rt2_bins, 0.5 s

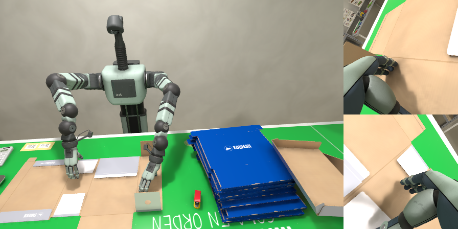R 610 -168 65, -27 1 -96, 96 1 -27, 81, tips 13 -10 103, 18 89 104, 3 89 106, -11 90 102. L 686 157 7, 0 0 -100, -85 52 -1, 81, tips 12 20 98, 18 -99 98, 4 -99 99, -11 -100 97. Base. Camera 1311 233 766, -85 5 -53, 7 100 -1

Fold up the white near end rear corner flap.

0 126 126 128 129 129 126 1 128 128 128 128 128 128 128 128 128 128 128 128 128 128 126 128 128 128 0 128 128 128 128 128 128 127 127 129 128 128 128 128 128 128
